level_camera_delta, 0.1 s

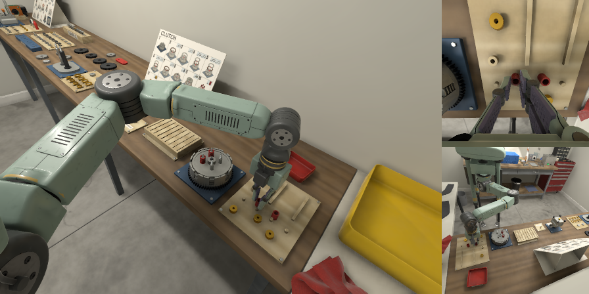R 153 503 361, 0 100 -1, 74 -1 -67, 16. Base. Camera 547, 5 66 75, 100 -8 0

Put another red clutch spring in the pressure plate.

R499487500500500500496 B500500500
